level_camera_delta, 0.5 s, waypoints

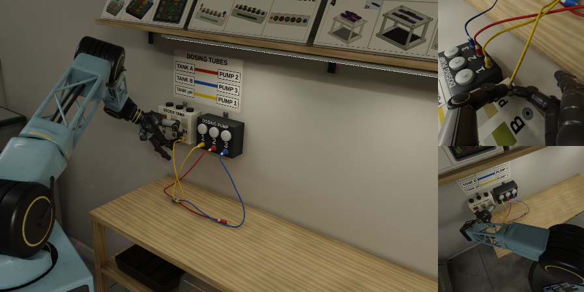R -134 576 1504, 86 51 11, -50 76 41, 6, tips 0 -17 160, 30 95 176, 0 12 161, -30 95 176. Base. Camera 1632, 2 37 93, 100 -5 0

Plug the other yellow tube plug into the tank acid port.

R501500498500500500514t500493499i500509496m500509500r500508495 B500500500
